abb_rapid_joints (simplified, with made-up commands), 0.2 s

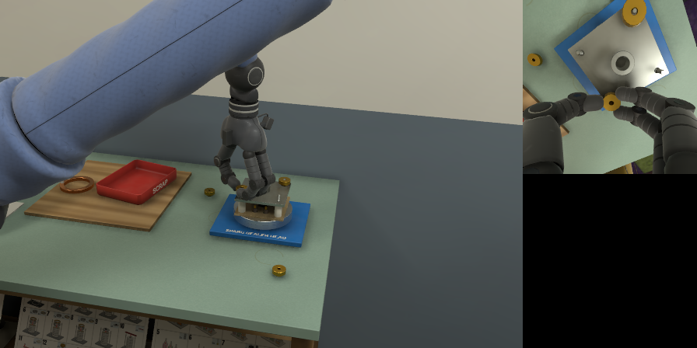R joints 19 126 -30 126 -63 22 -96, 408 -660 92, 1 1 -100, -84 -54 -1, 14, tips 0 -20 158, 15 17 160, -15 16 159. Torso joints 495. Base. Camera -600 -508 620, 89 -17 -43, -17 -98 4
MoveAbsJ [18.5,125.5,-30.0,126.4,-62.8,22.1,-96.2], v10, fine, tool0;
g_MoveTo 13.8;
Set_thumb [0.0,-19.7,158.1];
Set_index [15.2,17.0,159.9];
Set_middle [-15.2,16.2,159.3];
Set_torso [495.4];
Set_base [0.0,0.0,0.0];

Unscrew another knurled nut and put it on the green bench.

MoveAbsJ [18.6,125.8,-29.8,126.4,-63.0,22.5,-96.2], v20, fine, tool0;
g_MoveTo 0.1;
Set_thumb [0.0,-15.0,155.7];
Set_index [15.2,12.0,157.9];
Set_middle [-15.2,13.1,158.3];
